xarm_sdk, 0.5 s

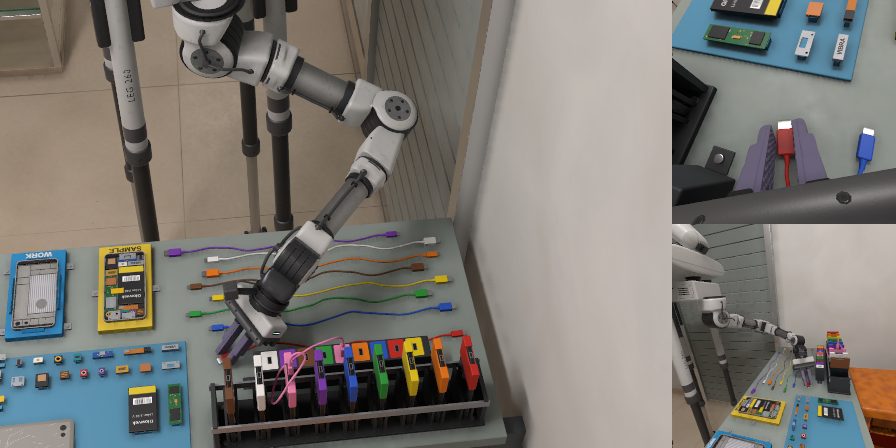R 697 -108 17, 18 -64 -75, -96 -28 1, 18. Base. Camera 1721 -283 1624, -60 22 -77, 31 95 3
arm.set_servo_cartesian([697.0, -108.3, 17.2, 179.2, -41.5, -73.2])
arm.set_gripper_position(137)
base.move(0.0, 0.0, 0.0)

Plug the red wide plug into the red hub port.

arm.set_servo_cartesian([697.5, -103.1, 17.0, 179.3, -58.7, -73.2])
base.move(0.1, 0.1, 0.0)
